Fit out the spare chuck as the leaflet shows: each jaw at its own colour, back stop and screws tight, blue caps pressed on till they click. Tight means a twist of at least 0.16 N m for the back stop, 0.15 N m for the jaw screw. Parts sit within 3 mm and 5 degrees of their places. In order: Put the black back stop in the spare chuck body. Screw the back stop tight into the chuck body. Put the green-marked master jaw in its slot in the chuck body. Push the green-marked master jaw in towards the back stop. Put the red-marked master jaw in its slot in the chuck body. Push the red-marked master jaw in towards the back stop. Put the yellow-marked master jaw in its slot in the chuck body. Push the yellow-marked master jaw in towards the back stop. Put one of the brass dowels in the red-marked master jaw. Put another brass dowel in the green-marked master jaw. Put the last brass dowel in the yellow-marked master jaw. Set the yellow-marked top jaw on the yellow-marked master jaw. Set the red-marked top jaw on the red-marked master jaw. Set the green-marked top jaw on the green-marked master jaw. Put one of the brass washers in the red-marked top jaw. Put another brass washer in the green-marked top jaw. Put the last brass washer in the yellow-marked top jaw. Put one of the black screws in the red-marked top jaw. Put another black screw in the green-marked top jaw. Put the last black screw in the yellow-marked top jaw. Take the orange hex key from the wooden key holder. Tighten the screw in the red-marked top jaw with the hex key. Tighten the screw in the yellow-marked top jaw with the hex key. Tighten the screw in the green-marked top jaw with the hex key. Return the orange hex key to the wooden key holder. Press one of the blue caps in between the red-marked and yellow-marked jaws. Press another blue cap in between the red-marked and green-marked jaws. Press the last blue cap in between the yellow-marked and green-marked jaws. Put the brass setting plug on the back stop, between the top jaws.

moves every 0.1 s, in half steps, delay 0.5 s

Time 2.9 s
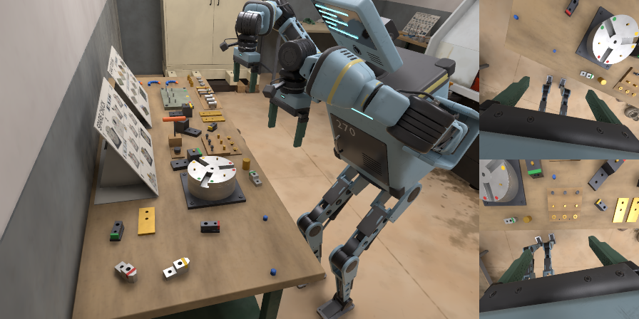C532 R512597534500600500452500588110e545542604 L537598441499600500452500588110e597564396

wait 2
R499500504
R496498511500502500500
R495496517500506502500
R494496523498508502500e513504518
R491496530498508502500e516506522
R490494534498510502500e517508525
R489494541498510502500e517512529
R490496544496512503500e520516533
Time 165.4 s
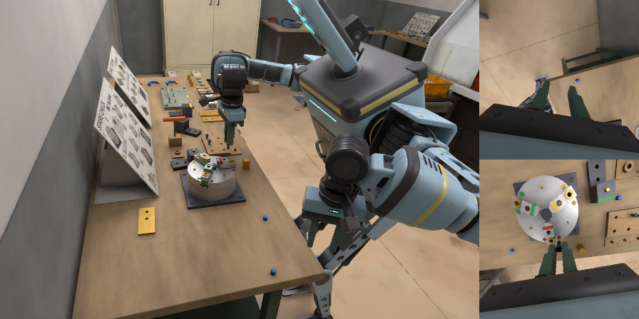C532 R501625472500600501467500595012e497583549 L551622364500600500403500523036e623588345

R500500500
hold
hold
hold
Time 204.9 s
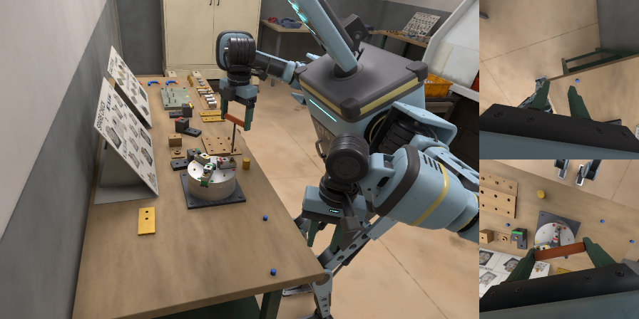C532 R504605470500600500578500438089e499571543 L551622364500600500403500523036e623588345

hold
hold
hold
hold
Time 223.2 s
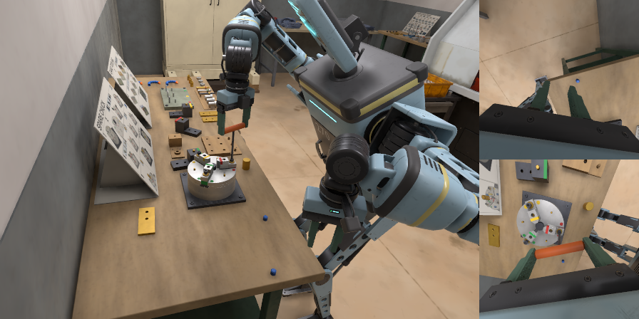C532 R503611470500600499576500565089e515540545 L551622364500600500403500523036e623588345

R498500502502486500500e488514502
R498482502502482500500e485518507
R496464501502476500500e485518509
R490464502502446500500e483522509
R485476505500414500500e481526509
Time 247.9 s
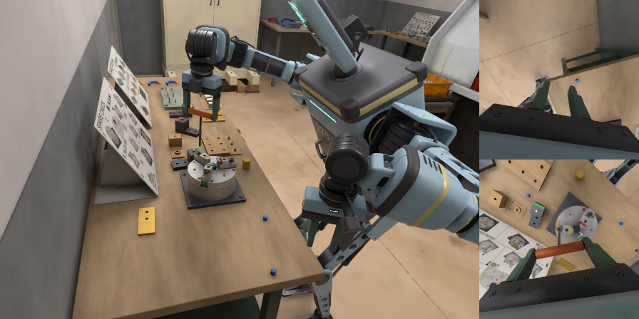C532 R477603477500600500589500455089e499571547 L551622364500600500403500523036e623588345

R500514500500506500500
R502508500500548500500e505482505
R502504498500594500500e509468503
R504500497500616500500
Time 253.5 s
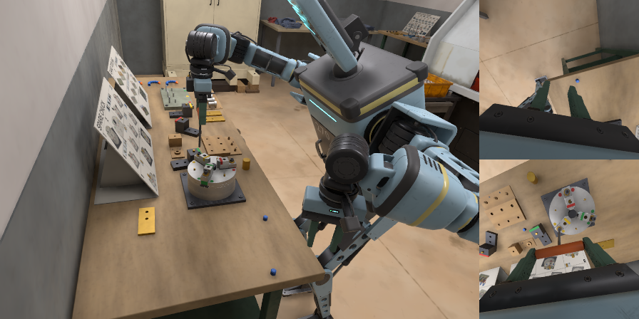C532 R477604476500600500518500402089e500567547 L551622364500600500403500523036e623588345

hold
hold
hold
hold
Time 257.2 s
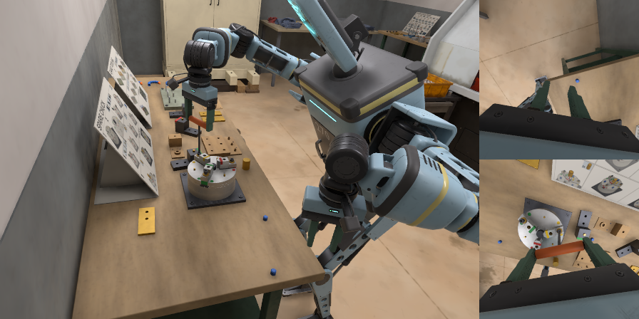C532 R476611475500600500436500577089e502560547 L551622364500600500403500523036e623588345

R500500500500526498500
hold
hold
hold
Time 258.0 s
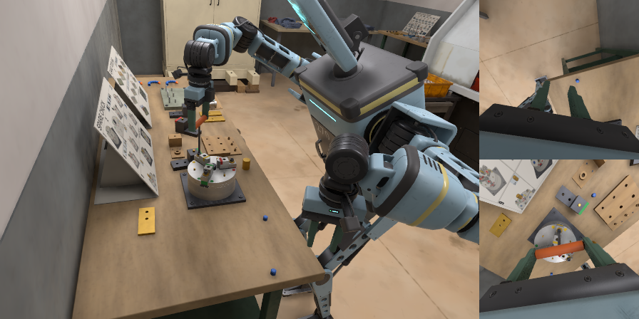C532 R476611476500600500532500595089e505554547 L551622364500600500403500523036e623588345

R504464489500448500500e506490487
R507476483500416500500e499504484
R508488476502400500500e495514481
R506494475502394500500e494516477
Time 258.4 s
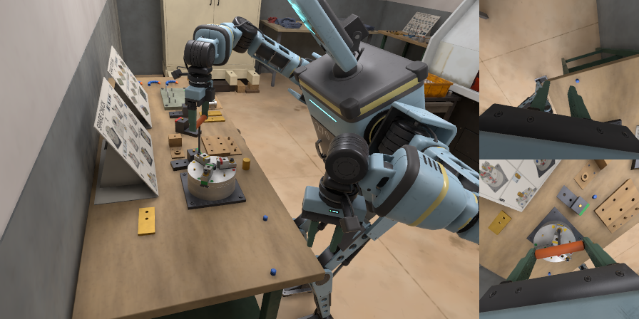C532 R476610476500600500527500596089e505555547 L551622364500600500403500523036e623588345

R508500476500392500500e493518481
R508502476500392498500e495518481
R508500476500390500500e494518479
R508498476500390500500e496514476
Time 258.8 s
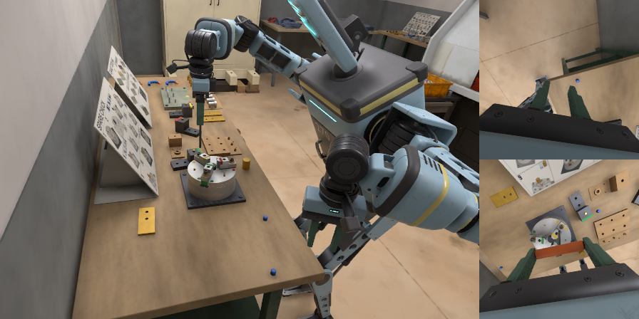C532 R477603473500600500481500598089e506553545 L551622364500600500403500523036e623588345

R508500476502392500500e498514476
R508500476500392500500e497512474
R508500476500392502500
R508498476500392502500
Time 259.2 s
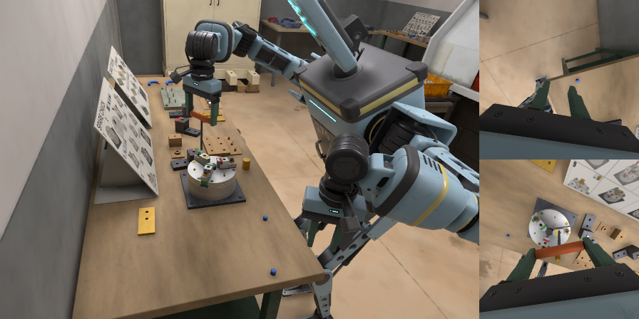C532 R478603468501600500416501554089e504557540 L551622364500600500403500523036e623588345

R508500476500392500500
R508500476502390500500e502512475
R508500476502390500500e506504475
R510500474500392500500e504508475
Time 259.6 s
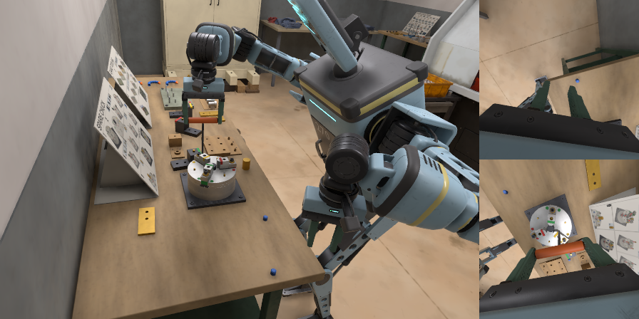C532 R480603463501600500403501476089e504560535 L551622364500600500403500523036e623588345

R508500476500392500500e504508477
R508498476500390500500
R508500476500394500500
R508498478500400500500
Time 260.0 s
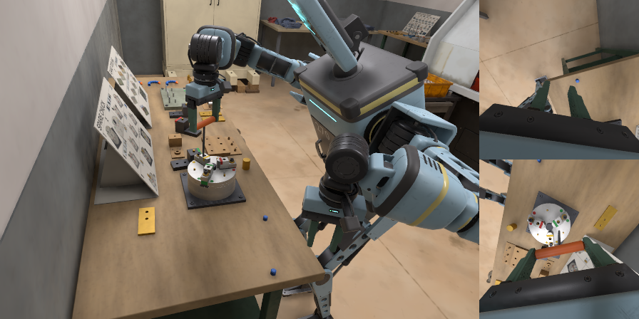C532 R482603458500600500442500418089e503564530 L551622364500600500403500523036e623588345

R505500483500420500500e505502483
R504500487500442500500
R503500493500470500500
R502500498500490500500
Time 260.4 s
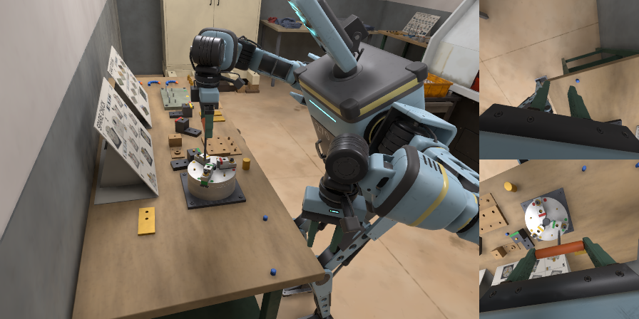C532 R484602452500600500529500404089e504566525 L551622364500600500403500523036e623588345

hold
hold
R500500500
hold
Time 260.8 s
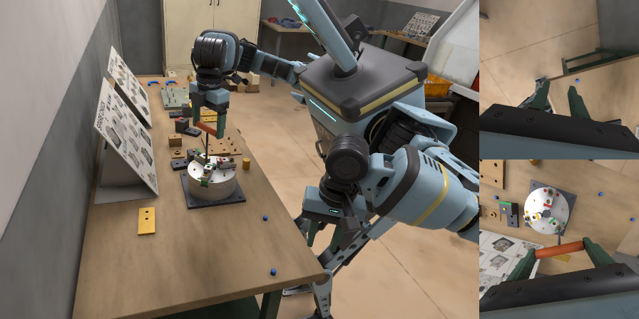C532 R485603449500600500574500433089e505567521 L551622364500600500403500523036e623588345

hold
R500506500500516500500
R500512500500536500500
R500518500500554500500
R500522498500562500500e499502504
R498520498500556500500
R500514500500540500500
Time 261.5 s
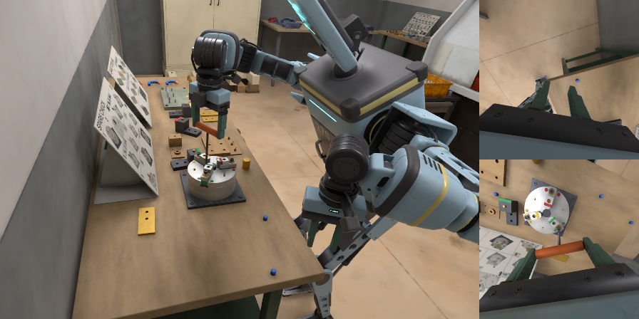C532 R485603449500600500575500434089e505567520 L551622364500600500403500523036e623588345

R500514500500522500500
R500514500500516500500
R500508500500546500500
R500502500500584500500e502494502
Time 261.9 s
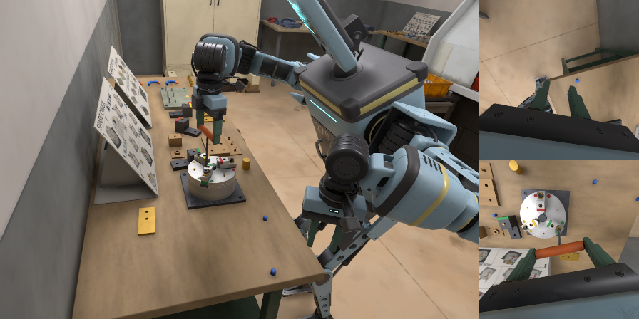C532 R485606449500600500547500412089e505568521 L551622364500600500403500523036e623588345

R500500500500604500500
R500500500500608500500e504490497
R500500500500610500500
R500500500500610500500e504490499
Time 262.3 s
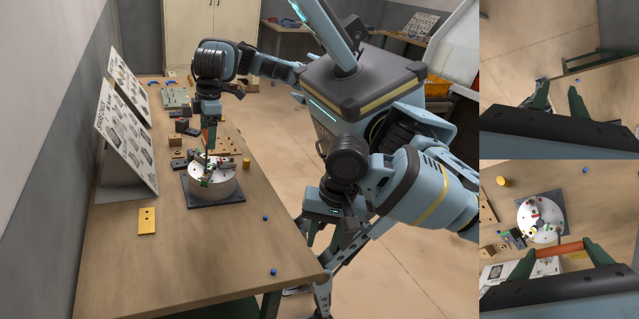C532 R485609448500600500526500404089e504569521 L551622364500600500403500523036e623588345

R500500500500608500500
R500500500502608500500e508486497
R498500500502610500500
R498500502500610500500e506484499
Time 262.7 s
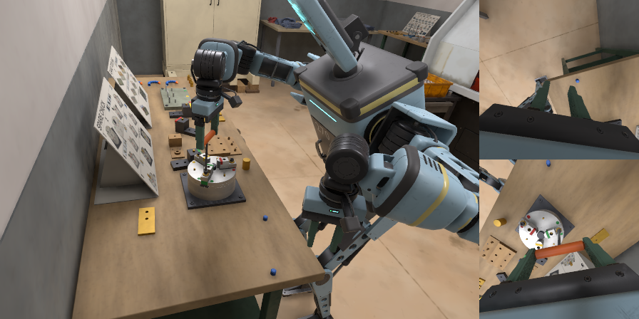C532 R485610448500600500458500409089e505568521 L551622364500600500403500523036e623588345

R498500502500608500500
R498500502500608500500
R500500502500608500500e506486499
R500500502500610500500
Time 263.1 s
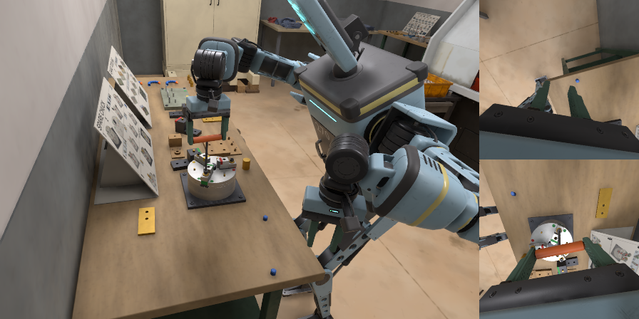C532 R484610448500600499409499459089e506566521 L551622364500600500403500523036e623588345

R500500502500610500500
R500500502500608500500e508484499
R500500502500608500500
R500500502500610500500
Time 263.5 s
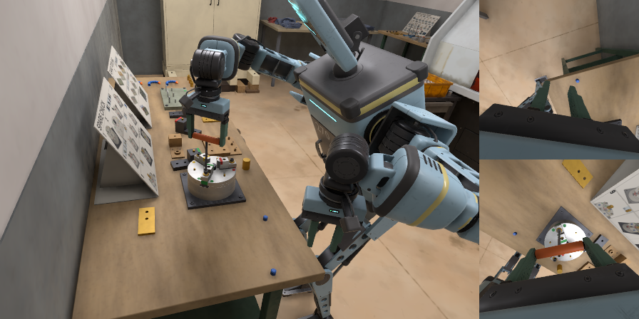C532 R484610448500600500412500547089e506563521 L551622364500600500403500523036e623588345

R500500502500610500500e508484499
R500500502500608500500
R500500502500608500500e514476498
R500500502500600500500
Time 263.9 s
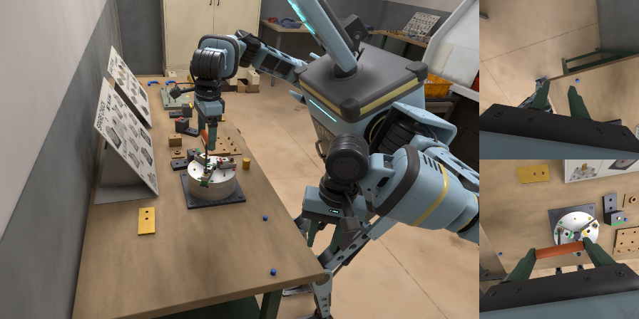C532 R484610448500600500474500597089e508560521 L551622364500600500403500523036e623588345

R500496502502560502500
R500492502502516502500
R500484502500488500500
R500480502500470500500
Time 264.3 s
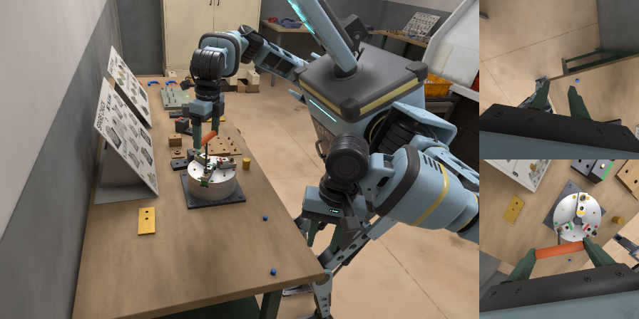C532 R484610449500600500552500585089e509557521 L551622364500600500403500523036e623588345

R500486500502436500500
R500494498502402500500e494514499
R497498496500388498500
R498496498500386498500e494512501
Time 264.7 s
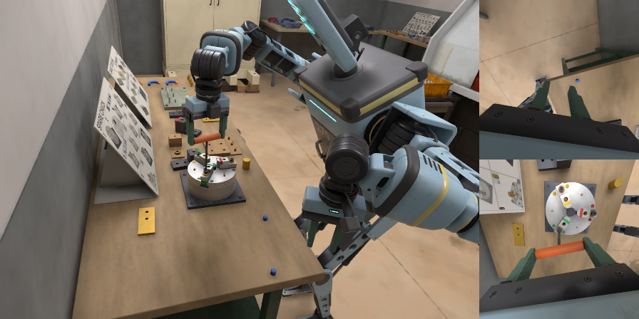C532 R484610449500600500585500553089e511554521 L551622364500600500403500523036e623588345

R500496498500386500500
R502496498500384502500
R502500498502384500500
R500498498502384500500e495514497
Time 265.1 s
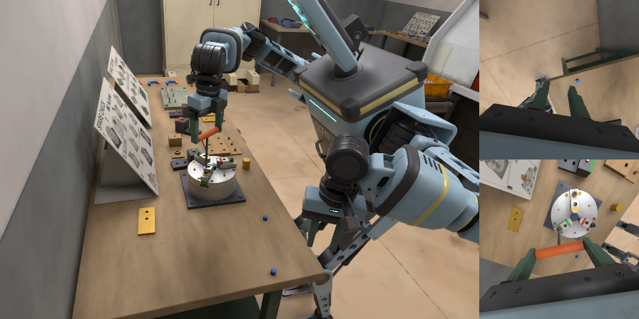C532 R484607449500600500552500585089e510555521 L551622364500600500403500523036e623588345

R502498498502386500500
R502496500502386500500e498508498
R502496500500384500500
R502496500500384500500
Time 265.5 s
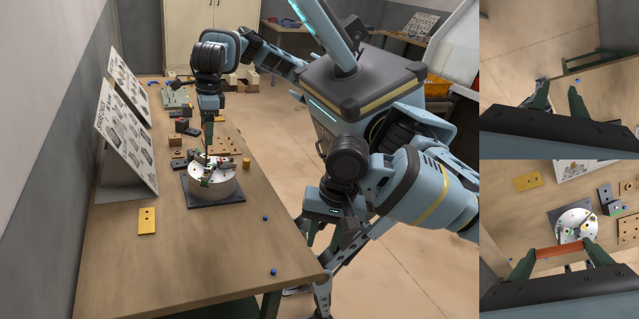C532 R484606449500600500481500598089e508559521 L551622364500600500403500523036e623588345

R502498500502384500500e498510498
R502498500502384500500
R502498500502384500500e500504500
R502498502500386500500
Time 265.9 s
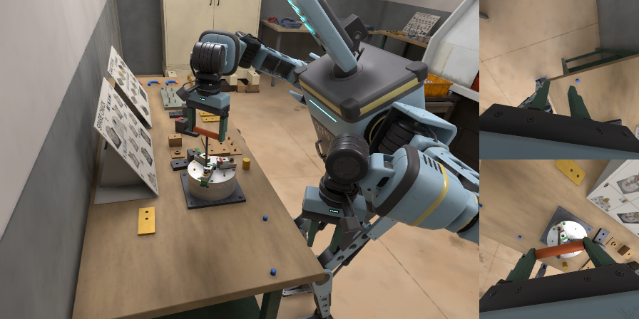C532 R484605448500600500408500540089e507562520 L551622364500600500403500523036e623588345

R500496502500386500500
R500496502500384500500e496508501
R500496502502384500500
R500496502502384500500
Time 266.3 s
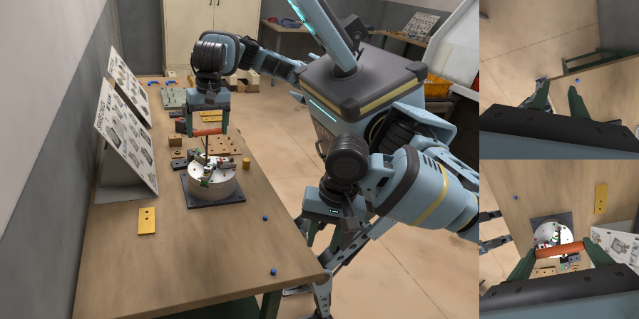C532 R484605448500600500410500456089e507564520 L551622364500600500403500523036e623588345

R500498500500384500500e498504500
R500498500500384500500
R498496502500384500500
R498498502502392500500
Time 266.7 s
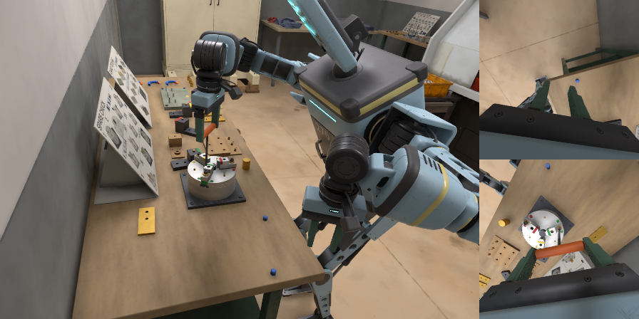C532 R485604449500600500475500403089e506566520 L551622364500600500403500523036e623588345

R498498500500434500500e500498500
R500500500500476500500
hold
hold
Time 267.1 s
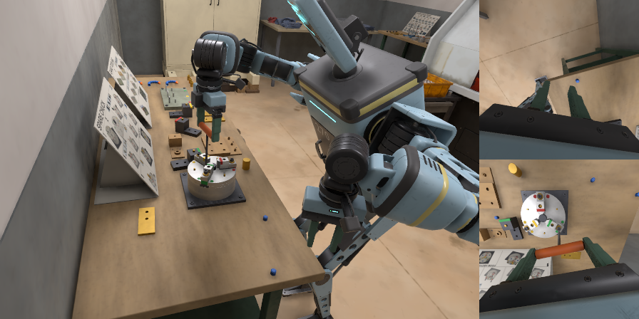C532 R485603449500600500557500418089e505567520 L551622364500600500403500523036e623588345

hold
hold
hold
hold
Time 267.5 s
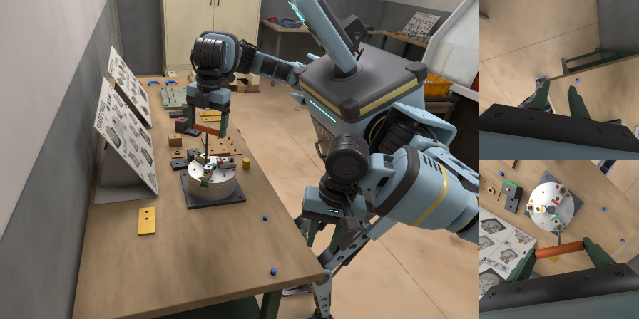C532 R484603449500600500590500457089e505568520 L551622364500600500403500523036e623588345

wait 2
R502510500500496500500
R502520498
R500524498500496500500
R500520500500496500500
R500518500
R500516500500508500500
R500510500500550500500
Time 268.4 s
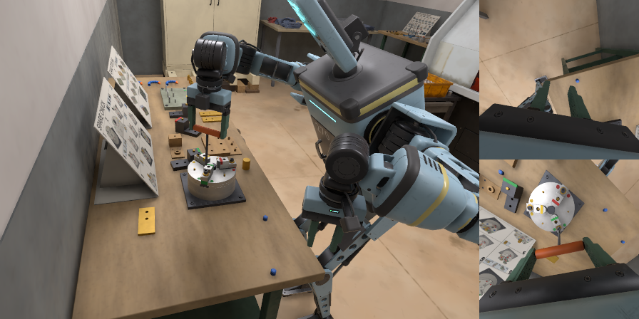C532 R485605449500600500591500459089e505568521 L551622364500600500403500523036e623588345

R502504500498594498500e498498502
R502500500498614498500
R502500498500618498500e506486499
R502500498500620500500
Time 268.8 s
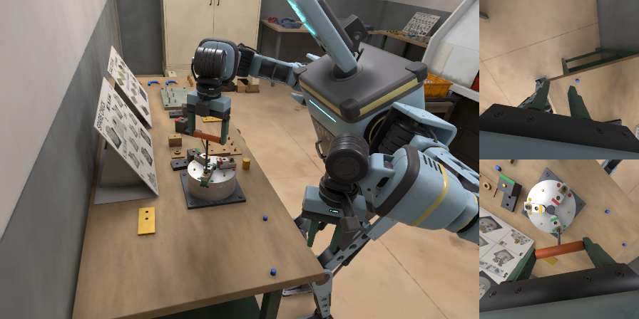C532 R484609449500600500591500460089e504571521 L551622364500600500403500523036e623588345

R502500498500620500500
R500500500500620500500e502494500
R500500500498618498500
R500500500500618500500e505488503
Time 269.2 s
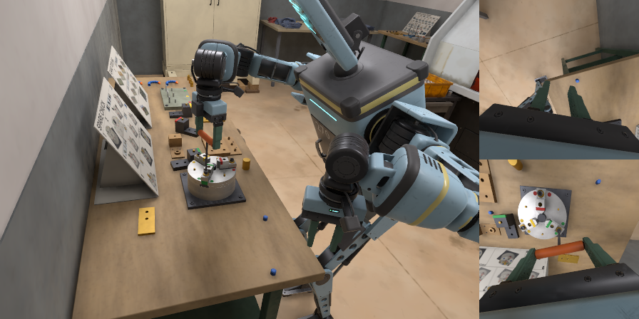C532 R485610449500600500555500417089e504571522 L551622364500600500403500523036e623587345

R500500500500620500500
R500500500500620500500e506484499
R498500500500618498500
R500500502500620498500
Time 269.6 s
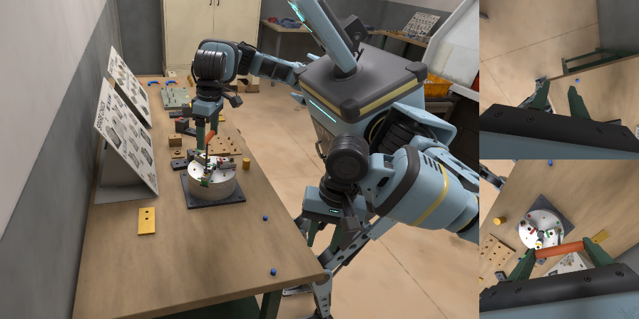C532 R485610448500600500459500409089e504569521 L551622364500600500403500523036e623588345

R500500502500620500500e506484499
R500500502500618498500
R500500502500620498500
R500500500500620498500e508484497
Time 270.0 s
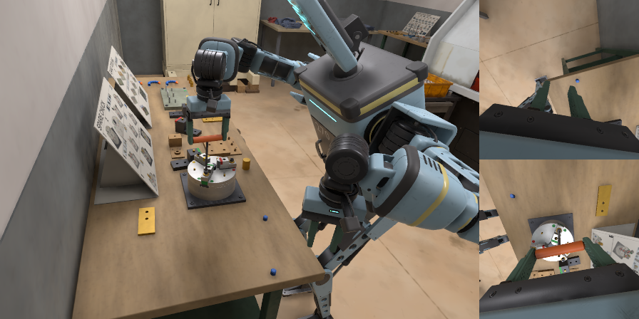C532 R484610448500600499404499474089e505566522 L551622364500600500403500523036e623588345

R500500500500618498500
R500500502500620500500
R502500502500620500500e508482499
R500500502500620500500
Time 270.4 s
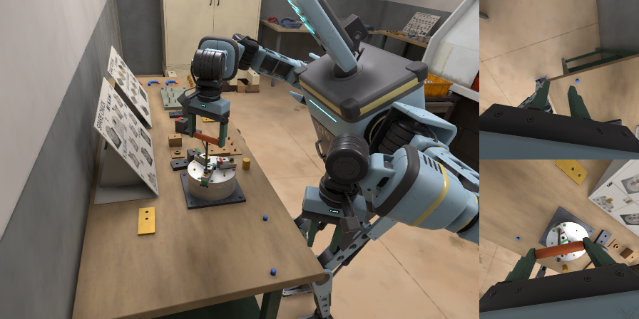C532 R484610448500600499419500558089e506564522 L551622364500600500403500523036e623588345

R500500502500618500500
R500500502500618500500e510482498
R500498502500610500500
R500496502500568500500
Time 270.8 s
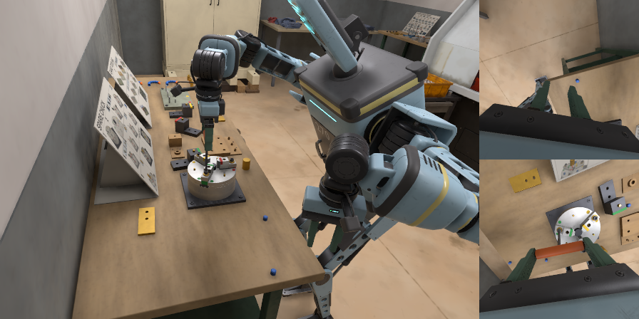C532 R484610448500600500483500599089e507561521 L551622364500600500403500523036e623588345

R500490502502518500500
R500484500502488500500
R502480500502470500500
R502486500500436500500e500500500
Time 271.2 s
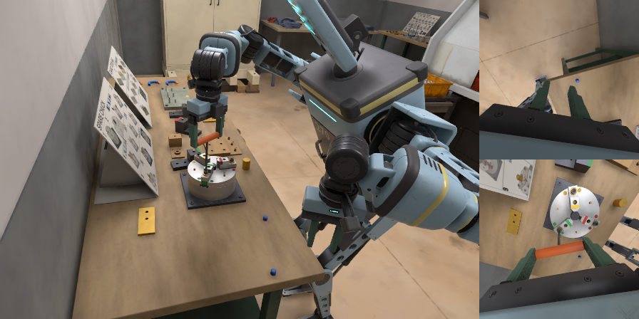C532 R484610449500600499573500568089e509557521 L551622364500600500403500523036e623588345

R498494500500402500500e496506503
R498498498500388500500
R500498498500386500500
R500496498502386500500e496514499
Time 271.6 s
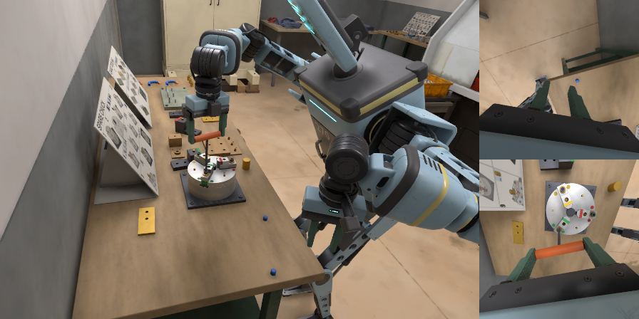C532 R484608449501600500581499559089e510556521 L551622364500600500403500523036e623588345

R500496500502384500500
R502496498502384500500
R502498498500384500500e494512501
R502498500500384500500
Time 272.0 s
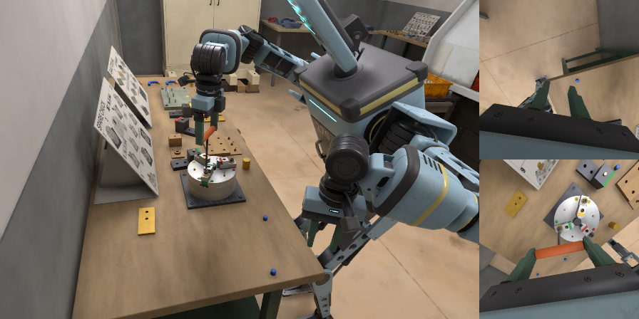C532 R484606449500600500533500594089e509557521 L551622364500600500403500523036e623588345

R500496500502384500500e498508500
R500498500502386500500
R502498500502386500500
R502498500500384500500e496508501
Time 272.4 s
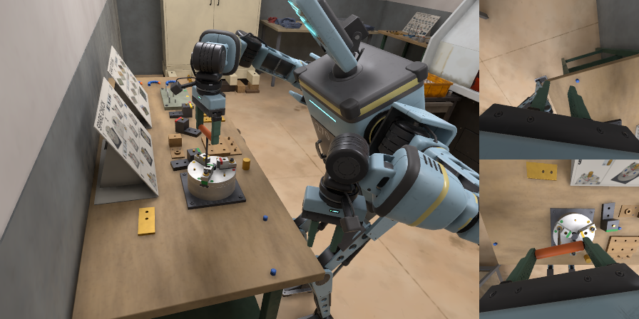C532 R484606448500600500441500581089e508561521 L551622364500600500403500523036e623588345

R502498500502384500500
R500496500502384500500
R500496500502384500500e500504500
R500496502500384500500
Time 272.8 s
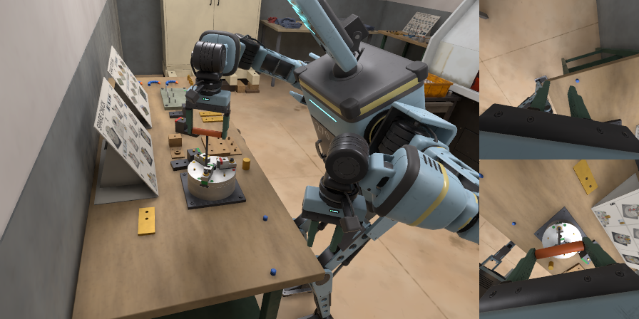C532 R484605448500600500400500509089e507563521 L551622364500600500403500523036e623588345

R500496502500384500500
R500498500500386500500e498506498
R500498500502386500500
R500496500502384500500
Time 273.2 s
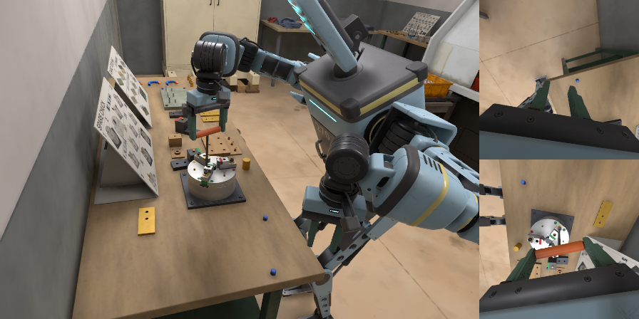C532 R485604448500600500429500430089e506566520 L551622364500600500403500523036e623588345

R500496500500384500500e498504500
R500498502500384500500
R500498502500392500500
R500500500500432500500
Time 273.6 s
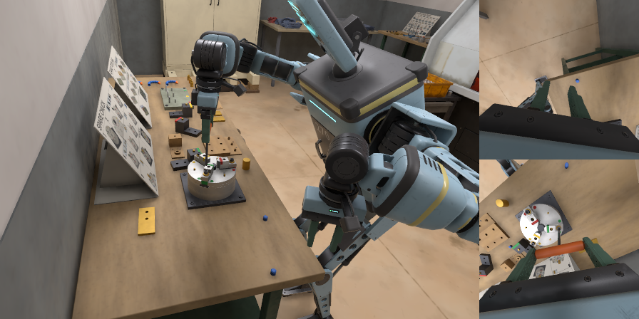C532 R485604449500600500507500400089e505567520 L551622364500600500403500523036e623588345

R498498500500476500500
hold
hold
R502500500500500500500
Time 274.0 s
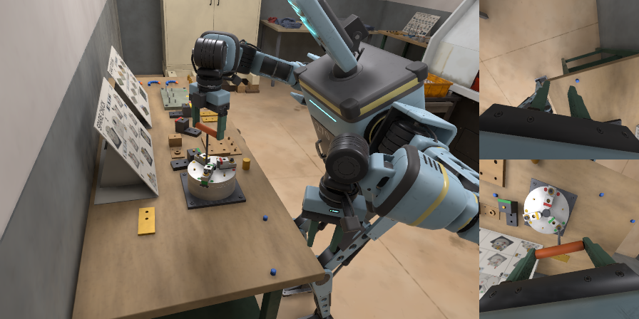C532 R485603449500600500580500440089e505568520 L551622364500600500403500523036e623588345

hold
R500500500
hold
hold
hold
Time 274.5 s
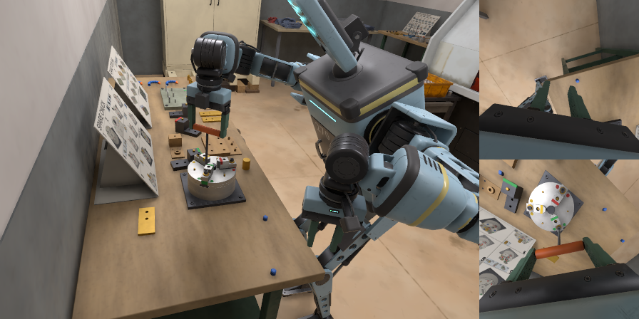C532 R484603449500600500590500457089e505569520 L551622364500600500403500523036e623588345

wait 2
R500510500500498500500
R500520500500496500500
R498526500500494500500
R498524498
R500520498500498500500
R500514500500508500500
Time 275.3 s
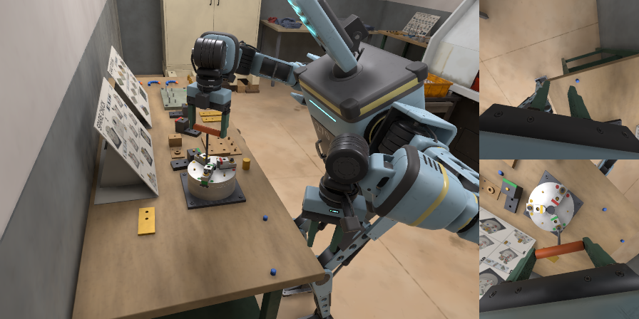C532 R485603449500600500590500457089e505569520 L551622364500600500403500523036e623588345

R500508500500550500500e500496502
R500504500500594500500e502490502
R500500500500614500500
R500500500500618500500e503494504
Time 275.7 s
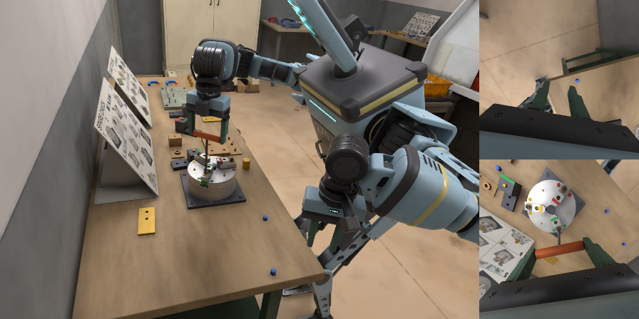C532 R484609449500600500592500460089e504572521 L551622364500600500403500523036e623588345

R500500500500618500500
R500500500500618500500e504486501
R500500500500620500500
R500500500500620500500
